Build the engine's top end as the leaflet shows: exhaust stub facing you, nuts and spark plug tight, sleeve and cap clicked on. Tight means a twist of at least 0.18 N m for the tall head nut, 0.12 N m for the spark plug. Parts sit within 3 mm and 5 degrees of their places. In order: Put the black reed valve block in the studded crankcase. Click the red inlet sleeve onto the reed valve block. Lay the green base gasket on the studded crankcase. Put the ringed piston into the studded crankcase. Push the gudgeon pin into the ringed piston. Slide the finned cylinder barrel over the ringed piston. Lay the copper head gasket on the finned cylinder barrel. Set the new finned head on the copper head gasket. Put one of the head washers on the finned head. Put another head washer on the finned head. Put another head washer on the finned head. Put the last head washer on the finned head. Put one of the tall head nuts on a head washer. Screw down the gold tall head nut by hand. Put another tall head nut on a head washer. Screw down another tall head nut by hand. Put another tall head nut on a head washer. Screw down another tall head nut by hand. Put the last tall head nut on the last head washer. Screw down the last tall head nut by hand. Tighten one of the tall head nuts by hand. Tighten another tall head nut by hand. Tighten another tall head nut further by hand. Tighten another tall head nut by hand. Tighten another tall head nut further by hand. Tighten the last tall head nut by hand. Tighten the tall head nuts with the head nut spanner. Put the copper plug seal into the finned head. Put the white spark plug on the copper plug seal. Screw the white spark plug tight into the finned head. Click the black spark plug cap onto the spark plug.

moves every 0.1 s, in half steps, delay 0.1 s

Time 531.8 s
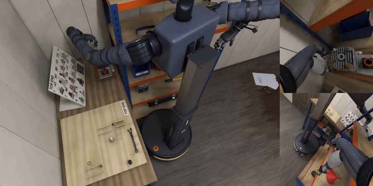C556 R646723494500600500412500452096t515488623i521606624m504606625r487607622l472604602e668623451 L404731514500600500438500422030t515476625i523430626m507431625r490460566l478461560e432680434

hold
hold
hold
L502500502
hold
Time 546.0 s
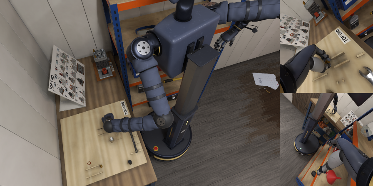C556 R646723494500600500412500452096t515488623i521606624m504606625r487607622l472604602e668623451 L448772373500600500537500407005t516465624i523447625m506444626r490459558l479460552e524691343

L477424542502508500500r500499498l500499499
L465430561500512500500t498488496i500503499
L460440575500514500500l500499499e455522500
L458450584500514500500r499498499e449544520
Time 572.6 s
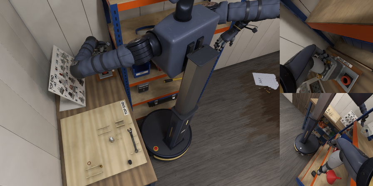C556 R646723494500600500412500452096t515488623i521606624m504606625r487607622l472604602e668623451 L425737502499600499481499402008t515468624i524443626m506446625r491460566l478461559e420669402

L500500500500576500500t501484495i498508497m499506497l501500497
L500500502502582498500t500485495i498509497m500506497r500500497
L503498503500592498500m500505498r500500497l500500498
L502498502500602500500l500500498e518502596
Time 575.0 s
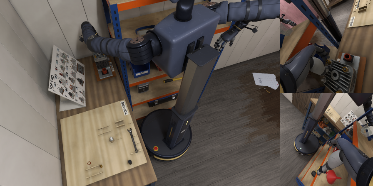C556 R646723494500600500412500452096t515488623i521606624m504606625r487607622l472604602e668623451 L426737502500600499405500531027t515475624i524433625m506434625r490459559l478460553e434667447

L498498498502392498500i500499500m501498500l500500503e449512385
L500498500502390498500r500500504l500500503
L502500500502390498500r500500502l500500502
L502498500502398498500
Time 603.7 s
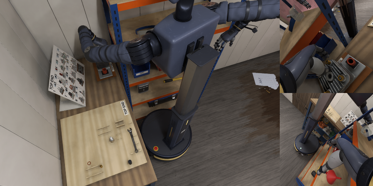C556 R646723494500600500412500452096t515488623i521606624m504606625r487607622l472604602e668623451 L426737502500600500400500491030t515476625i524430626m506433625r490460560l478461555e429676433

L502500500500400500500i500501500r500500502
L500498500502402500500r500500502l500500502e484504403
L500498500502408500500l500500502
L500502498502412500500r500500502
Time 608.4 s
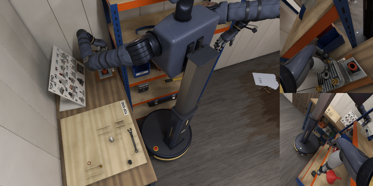C556 R646723494500600500412500452096t515488623i521606624m504606625r487607622l472604602e668623451 L426737502500600500405500468002t515465624i525447625m506449623r490460560l479460555e430681425

hold
hold
Lt502480492r500499499l500499498
hold
hold
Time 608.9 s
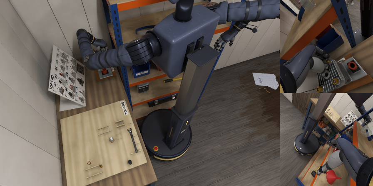C556 R646723494500600500412500452096t515488623i521606624m504606625r487607622l472604602e668623451 L426737502500600500405500470002t515465624i525447625m506449624r490459557l478459552e430681426

L502498500498522500500i495514494m500504498r499499499
L504498499498546500500
L504498499500556500500
L504498499500552500500
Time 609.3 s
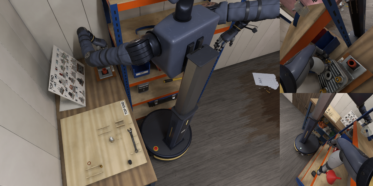C556 R645723494500600500412500452096t515488623i521606624m504606625r487607622l472604602e668623451 L426737502500600500400500491002t516465624i524446626m506449624r490458556l478459551e431680431

L504498499500532500500
L504498499498512500500
hold
Lt500480492m500503499r500499499
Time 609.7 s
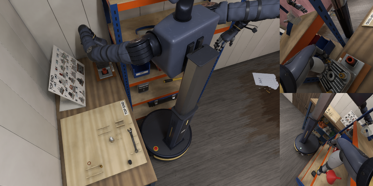C556 R645723494500600500412500452096t515488623i521606624m504606625r487607622l472604602e668623451 L426737502500600500401500510003t516465624i524446626m506450623r490458556l478459551e433677439

hold
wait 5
L504498499500524500500t500479492m500502499
L504498499500548500500
L504498499500556500500
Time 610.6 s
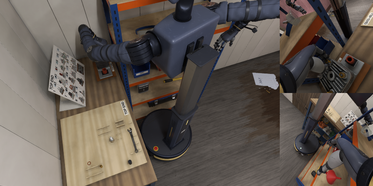C556 R645723494500600500412500452096t515488623i521606624m504606625r487607622l472604602e668623451 L426737502500600500401500517003t516465624i524446626m506450624r490457556l478459551e434676441

L504498499500552500500
L504498499500532500500
hold
hold
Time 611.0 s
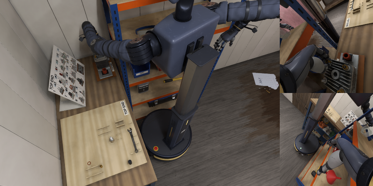C556 R646723494500600500412500452096t515488623i521606624m504606625r487607622l472604602e668623451 L426737502500600500413500549003t516465624i524446626m506450624r490457556l478459551e438673449

hold
hold
Lt499479492m500501500
hold
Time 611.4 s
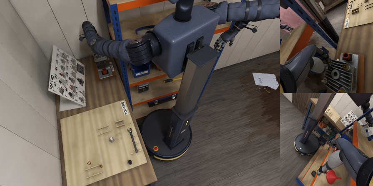C556 R645723494500600500412500452096t515488623i521606624m504606625r487607622l472604602e668623451 L426737502500600500413500550003t516465624i524446626m506450624r490457556l478459551e438673449

hold
L504498499
hold
hold
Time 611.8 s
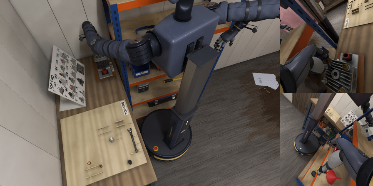C556 R645723494500600500412500452096t515488623i521606624m504606625r487607622l472604602e668623451 L426737502500600500413500550003t515465624i524446626m506449624r490457556l478459551e438673449

hold
hold
L502498500
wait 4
Lt500489497i498508497m500501500
L504498499500498502500t500501500i500501500m500501500
Lt500501500i500498500m500498500
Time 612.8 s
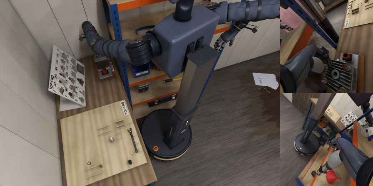C556 R645723494500600500412500452096t515488623i521606624m504606625r487607622l472604602e668623451 L426737502501600500413500550003t515465624i524446626m506449624r490457556l478459551e438673449

L504498499500492500500t500502500i500497500m500497500
L502500500500454500500t500502499i500496499m500495500
L500502500500412500500t500506499i499490499m500489500r500501502l500501501
L498502498500392500500t500510500i499488500m500486501r500502506l501502505
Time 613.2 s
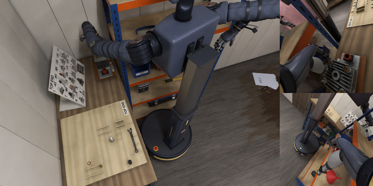C556 R646723494500600500412500452096t515488623i521606624m504606625r487607622l472604602e668623451 L427737502500600500407500536010t515470624i525443626m506446624r490457556l478459551e436675445

L497500497500388500500r500501505l500501504
L497500497500388498500t500502500i500496500l500501503e475534383
L500500498502390500500t500498500m500498500r500500502l500500502
L500498500502392500500t500497500r500500502
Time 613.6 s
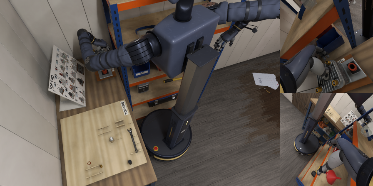C556 R645723494500600500412500452096t515488623i521606624m504606625r487607622l472604602e668623451 L427737502499600499406499467031t515478624i524431626m506433625r490459561l478460555e430683423

L502498500502392500500r500500502l501500502
L502500500502394500500r500500502e522538425
L502500500502396500500r500500502l500500502e552570451
L500500500502396500500r500500502l500500502e562574474
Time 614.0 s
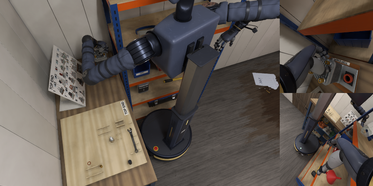C556 R646723494500600500412500452096t515488623i521606624m504606625r487607622l472604602e668623451 L427737502501600499468499405029t515475624i524431625m506431625r490459563l479461557e431689403

L498500500500396502500
L498500502500424502500r500501501
L498500502500464502500
hold
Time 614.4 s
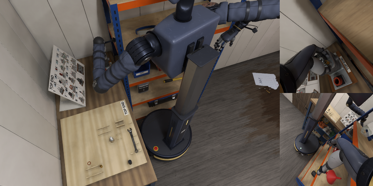C556 R646723494500600500412500452096t515488623i521606624m504606625r487607622l472604602e668623451 L427737502502600500536500407029t515475624i524431625m506431625r490459566l478461559e442702400

hold
hold
hold
hold
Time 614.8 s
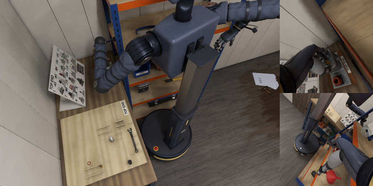C556 R646723494500600500412500452096t515488623i521606624m504606625r487607622l472604602e668623451 L426737502501600500540500408029t515475624i524431625m506431625r490460566l478461559e443702401

hold
hold
hold
L496500499t500496500i500505500m500505500
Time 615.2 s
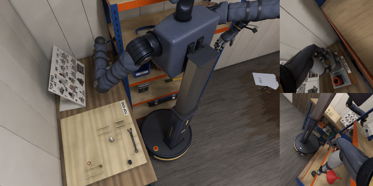C556 R646723494500600500412500452096t515488623i521606624m504606625r487607622l472604602e668623451 L427737502501600500540500408029t515475624i524431625m506431625r490460566l478461559e443702401

L493500497500500502500
Lt500496500i500505500m500505500
L498500498t500497500i500505500m500505500
Lt500497500i500505500m500505500
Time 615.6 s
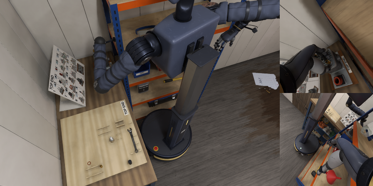C556 R646723494500600500412500452096t515488623i521606624m504606625r487607622l472604602e668623451 L426737502500600500540500408019t515471624i524436625m506437625r490460566l478461559e442702400

L500500500500506500500t500497500i500505500m500505500
L500500500500536500500t500497500i500505500m500505500
L500500500498566500500t500496500i500505500m500505500
L498500500500580500500i500505500m500505500
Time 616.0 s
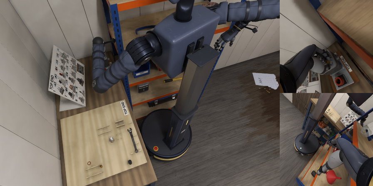C556 R646723494500600500412500452096t515488623i521606624m504606625r487607622l472604602e668623451 L426737502500600500523500403010t515468624i524442626m506443626r490460566l478461559e441700400

L498500500500584498500t500496501i499500500m501500500e474470520
L500500500500584498500t500495499i499503499m500502499
L502500500500584498500t501486495i498509497m500506497r500499498l501500498
L502500502502584500500t502478490i497514494m499511494r500500497
